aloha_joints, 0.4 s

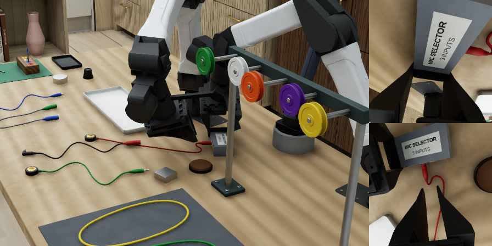R joints 32 17 111 74 80 67, 214 -123 42, -40 -5 -91, 54 80 -28, 21. L joints 80 32 87 45 74 -43, 121 -135 18, -22 -31 -92, 81 -58 0, 48. Camera 1036 866 645, -57 -71 -41, -78 62 1
[1.392, 0.551, 1.527, 0.782, 1.291, -0.757, 0.63, 0.555, 0.301, 1.936, 1.287, 1.396, 1.161, 0.28]

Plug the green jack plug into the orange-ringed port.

[1.392, 0.551, 1.527, 0.782, 1.291, -0.757, 0.50, 0.352, 0.419, 1.715, 1.243, 1.332, 0.843, 0.28]
